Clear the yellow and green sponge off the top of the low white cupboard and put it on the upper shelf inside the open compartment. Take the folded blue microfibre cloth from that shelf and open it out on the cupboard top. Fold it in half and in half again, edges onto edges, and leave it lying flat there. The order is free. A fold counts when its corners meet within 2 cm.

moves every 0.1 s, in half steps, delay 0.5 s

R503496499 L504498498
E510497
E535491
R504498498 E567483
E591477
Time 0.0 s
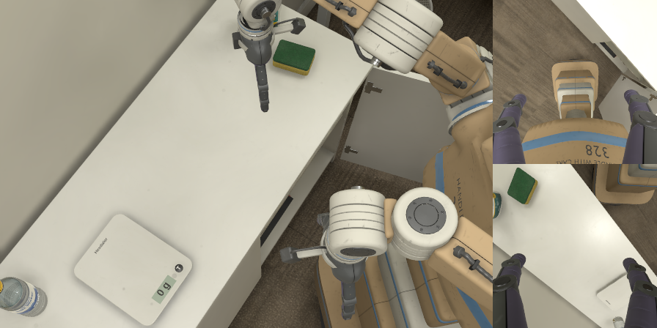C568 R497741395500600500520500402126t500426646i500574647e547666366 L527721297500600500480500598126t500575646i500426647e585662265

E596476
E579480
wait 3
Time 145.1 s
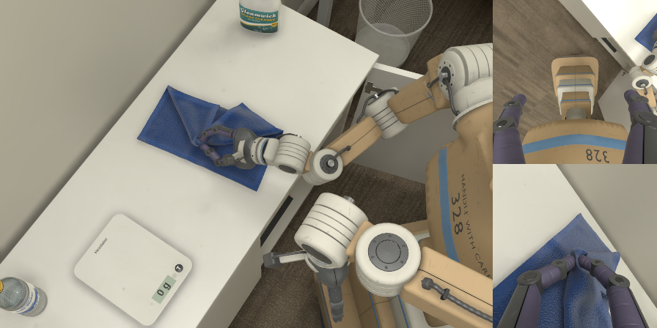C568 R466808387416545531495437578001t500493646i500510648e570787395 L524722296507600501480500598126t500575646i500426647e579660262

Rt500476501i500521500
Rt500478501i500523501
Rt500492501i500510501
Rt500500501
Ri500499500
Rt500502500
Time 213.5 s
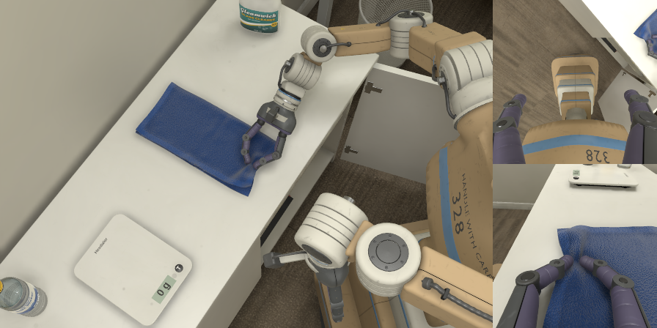C568 R494813378453552429416500555001t500493645i500511646e581768433 L524722296507600501480500598126t500575646i500426647e579660262

R501488502
R498474504
R492458505
R492452505
R492456505
R495468503
R498480501
hold
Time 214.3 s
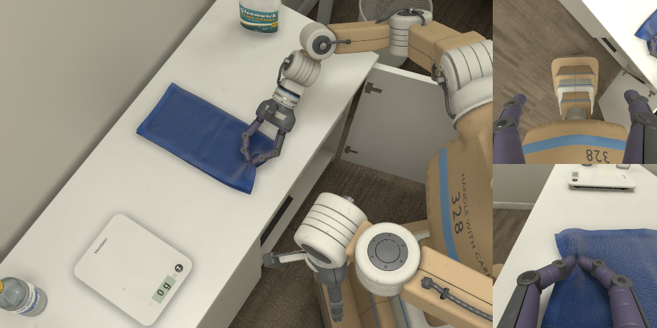C568 R493809378453553429417500555000t500494645i500511646e580766434 L524722296507600501480500598126t500575646i500426647e579660262

hold
hold
hold
R490484506494506502500
R476468515487512499500
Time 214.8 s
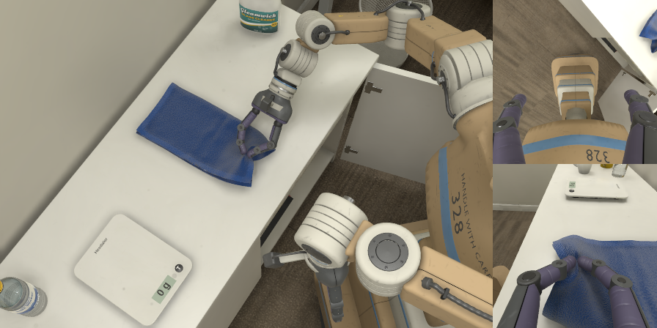C568 R492803379453553429416500555000t500494645i500511646e578764436 L524722296507600501480500598126t500575646i500426647e579660262

R463456524482520497500
R453446530477526498500
R445448533475528497500
R442454535475530494500
R438466537477530491500
R435476539481532488500
R432490538483532487500t500529480
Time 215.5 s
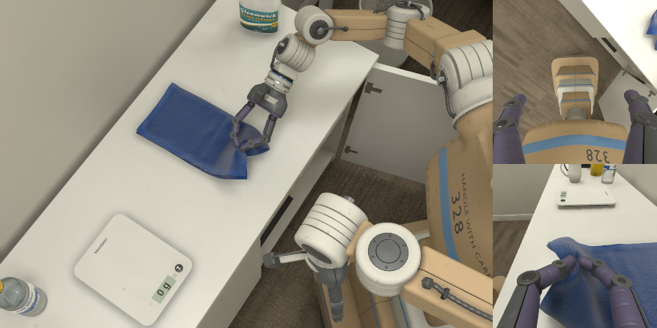C568 R485796383446546429423507563000t500494644i500511646e577764435 L524722296507600501480500598126t500575646i500426647e579660262

R430500539483532485500
R435516536487532482500
R438528537488532481500
R443540534488530481500
R447546529489528483500
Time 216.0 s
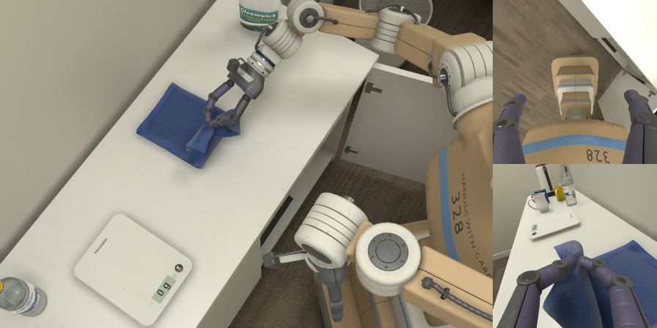C568 R468787394431537438444527578000t500494644i500511646e569765432 L524722296507600501480500598126t500575646i500426647e579660262

R454550524491524486500
R462548522494520490500
R473540517496514493500
R480534510498510497500
R490518506
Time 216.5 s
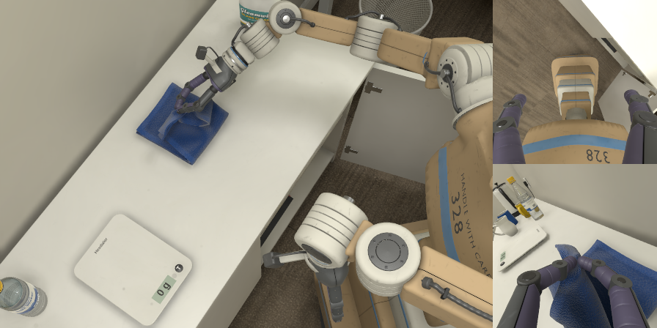C568 R450795404422542453472545585000t500495644i500511646e557764426 L524722296507600501480500598126t500575646i500426647e579660262

R500504500
hold
hold
hold
Rt500528481i500456467
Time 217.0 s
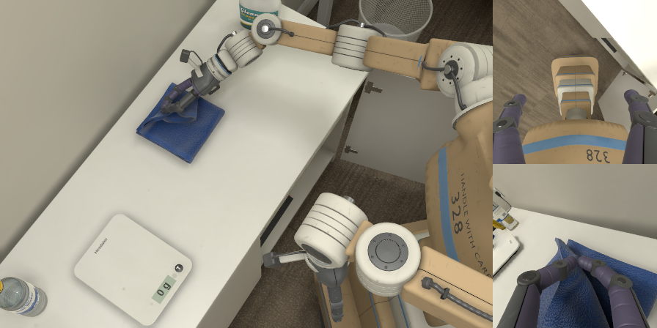C568 R441807409420545461487551585000t500495644i500511646e549762420 L524722296507600501480500598126t500575646i500426647e580660262

R503494498499500498500t500516489i500468479
Rt500492500i500497496
R502494499500500500500t500474502i500519500
Rt500472503i500525501
hold
R505496497t500493500i500511501
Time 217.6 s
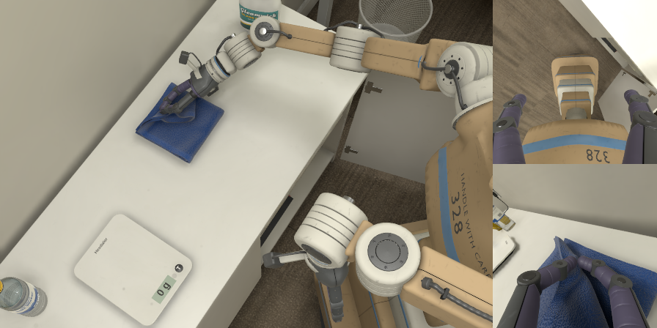C568 R441807409420545461488551585000t500495644i500511646e549762420 L524722296507600501480500598126t500575646i500426647e579660262

Ri500503500
hold
R500492500
R498490501
R495484503
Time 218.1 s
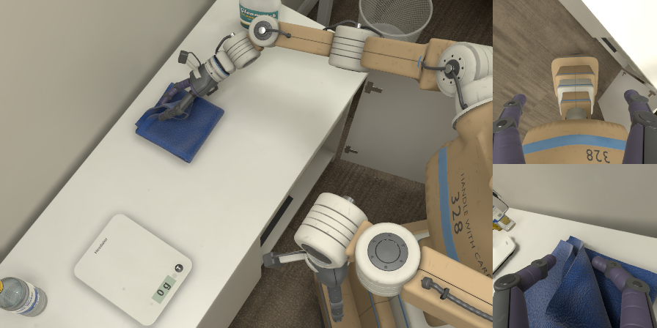C568 R441807410420545461488551585051t500466646i500533647e549762420 L524722296507600501480500598126t500575646i500426647e579660262

R493476504501500502500
R493464504509500504500
R495456503518498505500
R506448501526498507500
R518446498533498510500e535510525
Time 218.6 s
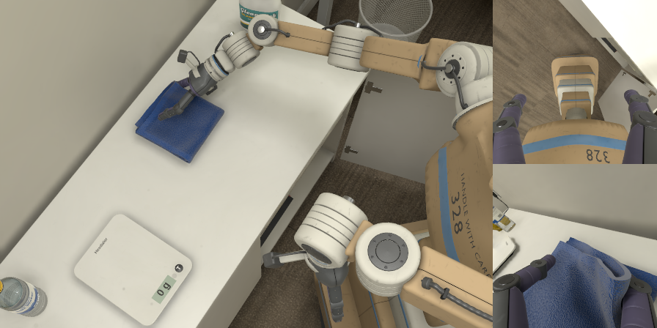C568 R440806410420545461488551585051t500466646i500533647e548761420 L524722296507600501480500598126t500575646i500426647e579660262

R537458491535498511500e553518531
R551470484535496511500
R559476481534496512500
R561478480534496512500
R547484484527498509500
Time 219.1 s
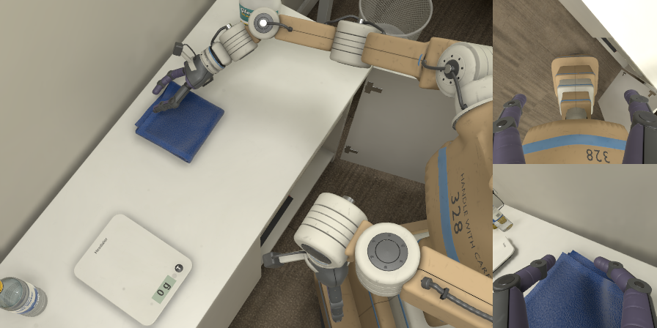C568 R440795411418547469484534593051t500466646i500533647e552762424 L524722296507600501480500598126t500575646i500426647e579660262

R530488488518498505500
R516492492
hold
hold
R502496499
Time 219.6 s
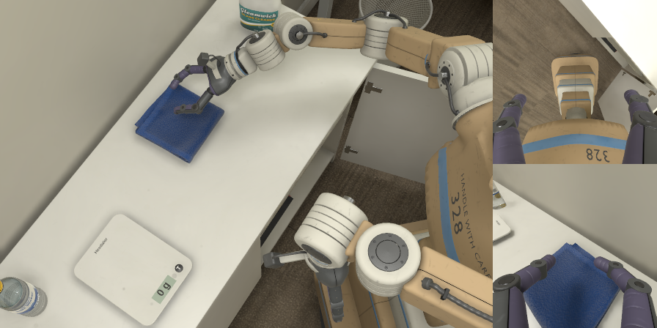C568 R453790408414547481480504598051t500466646i500533647e568766431 L524722296507600501480500598126t500575646i500426647e579660262

R502496499501500502500
R496500493500506500500t500507499i500489498
R490504485499512498500t500503500i500497500
R479506475501520497500t500511498i500485497
R472512468501528497500t500499501i500502501
R466514462500532496500
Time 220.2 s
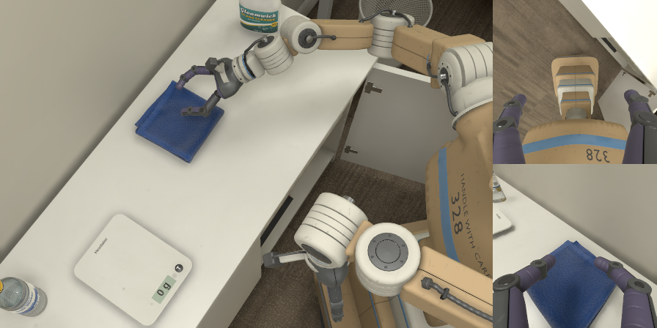C568 R455789407413547482480500598051t500466646i500533647e570766431 L524722296507600501480500598126t500575646i500426647e579660262

R465516460500534496500
R464516461500534496500e446510437
R465516460498534494500e439498441
R466516462498536494500
R466516462501536494500
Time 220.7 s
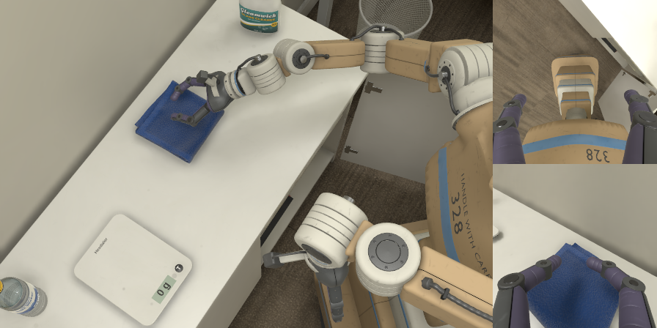C568 R448793401413549499499501600039t500471646i500527646e563772421 L524722296507600501480500598126t500575646i500426647e579660262

R468512464502532496500
R472510471501526497500
R482506478501518497500
R493500488502512499500
R498496494500506500500
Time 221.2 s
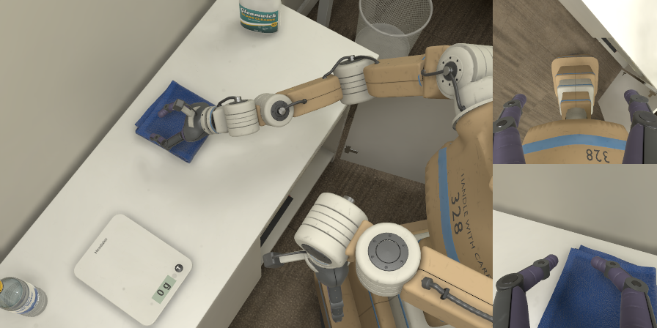C568 R438798392420554525530501595043t500469646i500529647e548772404 L524722296507600501480500598126t500575646i500426647e579660262

R501496497
hold
hold
R500502507508498497500t500501500
R497506518516496492500
